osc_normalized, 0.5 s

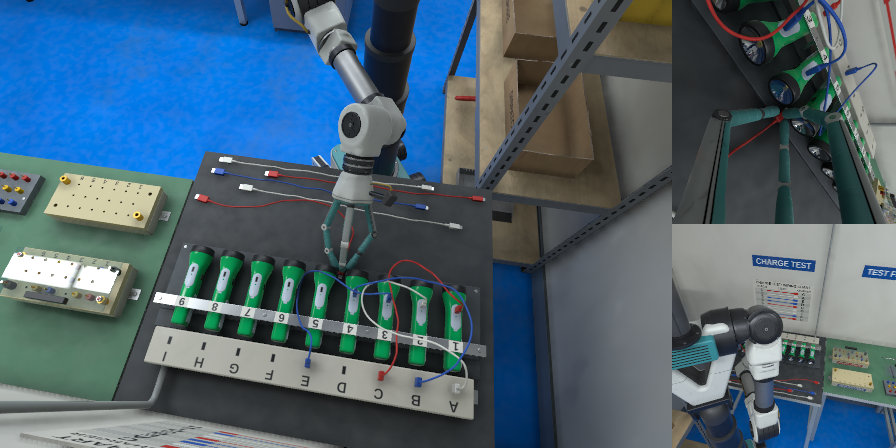R 436 -316 823, 61 -41 -68, -20 -91 37, 9, tips 0 -14 198, 4 2 198, -12 8 200. Base. Camera 668 -429 1594, -39 16 -91, 40 92 0

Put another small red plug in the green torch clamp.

[-0.003, 0.003, 0.012, 0.000, 0.000, 0.000, 0.81, 0.000, -0.018, -0.002, 0.010, 0.003, 0.000, -0.012, 0.005, 0.001, 0.000, 0.000, 0.000]
